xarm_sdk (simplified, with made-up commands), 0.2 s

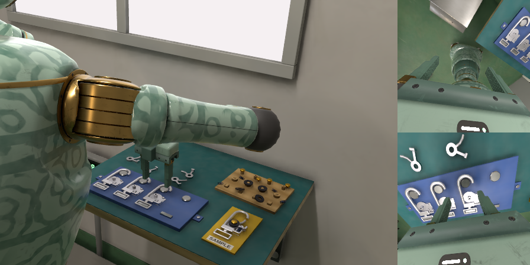R 394 -227 60, 2 -1 -100, -32 -95 0, 63. L 318 99 199, 0 0 -100, 1 -100 0, 110. Camera -477 -493 629, 89 16 -42, 21 -98 6
right.set_servo_cartesian([393.5, -226.6, 60.1, 179.8, -1.3, -18.5])
right.set_gripper_position(483)
left.set_servo_cartesian([318.1, 99.2, 199.1, -179.9, 0.1, 0.3])
left.set_gripper_position(850)

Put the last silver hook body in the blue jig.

right.set_servo_cartesian([439.0, -208.2, 62.6, 180.1, -3.7, -18.0])
left.set_servo_cartesian([318.5, 99.5, 198.9, -180.0, 0.2, 0.3])
